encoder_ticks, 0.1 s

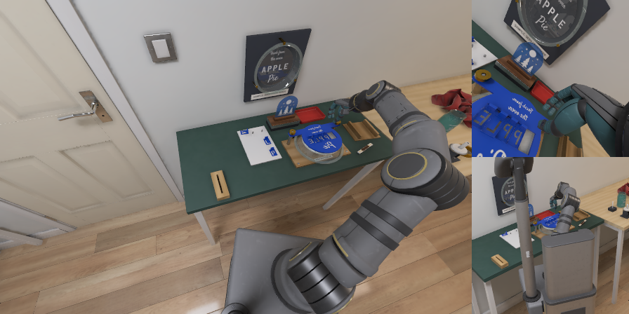R joints 48 45 44 67 -10 44 -32, 624 -152 973, 4 1 -100, 97 25 4, 17, tips 12 25 104, 20 54 106, 6 54 106. Torso joints 497. Base. Camera 13 168 1461, 59 8 -80, 13 -99 0
2596,2558,2550,2810,1929,2546,1688,17,12,25,104,20,54,106,6,54,106,497,0,0,2048

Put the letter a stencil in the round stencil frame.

2619,2548,2563,2845,1937,2531,1670,17,12,25,104,19,54,105,6,54,106,497,0,0,2048
